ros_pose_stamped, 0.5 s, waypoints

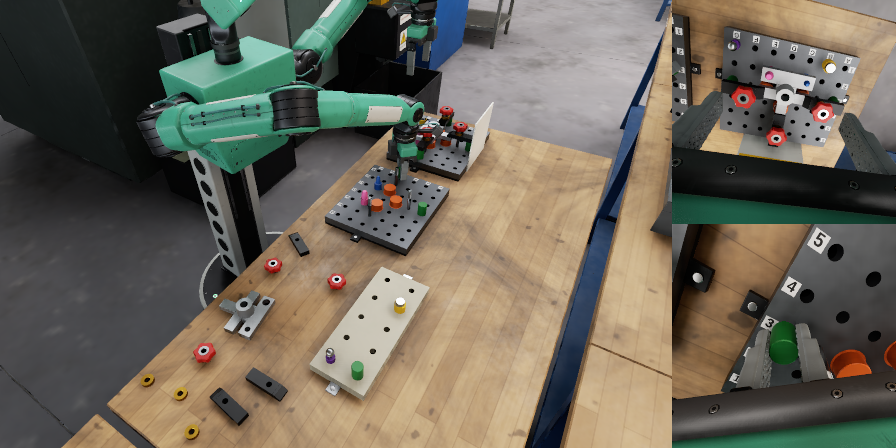R 497 234 49, 0 0 -100, 75 -66 0, 23. L 386 453 286, 0 -1 -100, -18 98 0, 110. Base. Camera 1070 -683 824, -50 54 -67, 75 66 -4
right_pose: {position: {x: 0.4973, y: 0.2337, z: 0.0488}, orientation: {x: -0.911, y: -0.413, z: -0.002, w: 0.001}}
right_gripper: {position: 0.0231}
left_pose: {position: {x: 0.3864, y: 0.4535, z: 0.2855}, orientation: {x: 0.090, y: -0.996, z: 0.003, w: 0.002}}
left_gripper: {position: 0.1100}
base: {forward: 0.0000, left: 0.0000, turn_left: 0.000}

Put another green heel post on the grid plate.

right_pose: {position: {x: 0.4967, y: 0.2335, z: 0.0450}, orientation: {x: -0.911, y: -0.413, z: -0.001, w: 0.000}}
right_gripper: {position: 0.0331}
left_pose: {position: {x: 0.3863, y: 0.4534, z: 0.2855}, orientation: {x: 0.090, y: -0.996, z: 0.003, w: 0.002}}
base: {forward: 0.0001, left: -0.0002, turn_left: 0.000}
